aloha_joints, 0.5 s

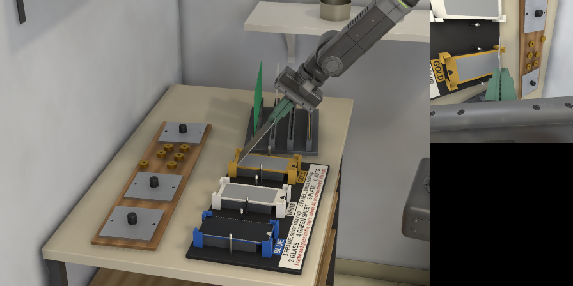R joints -13 21 117 -1 6 91, 507 32 187, 57 13 -81, 79 18 59, 1. Torso joints 469. Base. Camera 17 1526 948, 35 -81 -47, -92 -39 -2
[-0.218, 0.367, 2.044, -0.016, 0.103, 1.580, 0.01, 0.469, 0.000, 0.000, 0.000]

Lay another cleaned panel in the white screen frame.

[-0.506, 0.464, 2.144, 0.527, -0.377, 1.261, 0.00, 0.469, 0.000, 0.000, 0.000]
